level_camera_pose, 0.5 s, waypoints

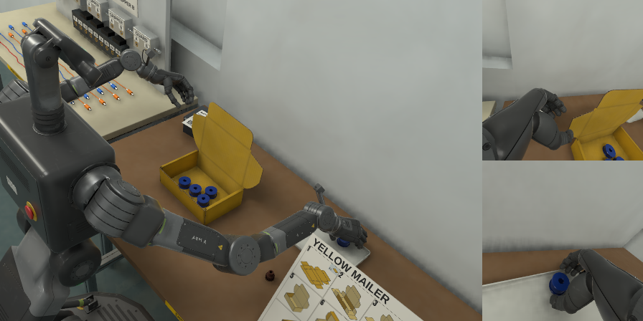R 468 1140 982, 16 95 27, 98 -17 4, 54, tips 15 12 124, 21 82 125, 4 81 125, -12 81 122, -28 84 109. L -80 948 1360, 52 64 -57, -74 0 -67, 36, tips 15 -21 125, 21 -72 125, 4 -72 125, -13 -73 122, -27 -74 109. Base. Camera 1171, 8 66 75, 99 -12 0
R617785496516595527598483504054t500500500i500500500m500500500r500500500l500500500 L480737590552564443426500433036t500500500i500500500m500500500r500500500l500500500 B500500500

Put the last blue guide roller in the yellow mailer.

R617786495516595527598482503055 L480737590551565443425501433036m500500499r500501500l500501500
